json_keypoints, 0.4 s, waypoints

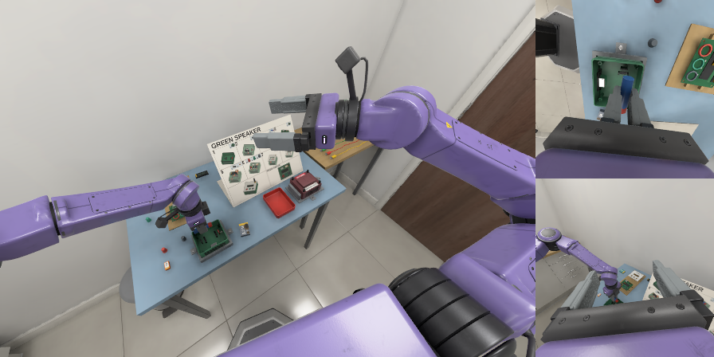R 420 -131 512, 59 78 -21, 81 -57 14, 94. L 487 99 101, -1 0 -100, 99 16 0, 16. Base. Head -19 48. Camera 125 -26 696, 63 -22 -74, -33 -95 0
{"right": {"points": [349.2, -225.0, 537.2, 373.4, -98.6, 504.4, 465.7, -163.6, 520.3]}, "left": {"points": [487.6, 98.4, 221.2, 505.0, 101.7, 101.2, 469.1, 95.9, 101.3]}, "base": [0.0, 0.0, 0.000], "head": [-0.332, 0.837]}

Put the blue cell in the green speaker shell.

{"right": {"points": [349.1, -224.6, 537.3, 373.3, -98.1, 504.5, 465.7, -163.1, 520.3]}, "left": {"points": [486.0, 90.4, 198.0, 495.3, 92.9, 78.0, 475.8, 88.5, 78.1]}}
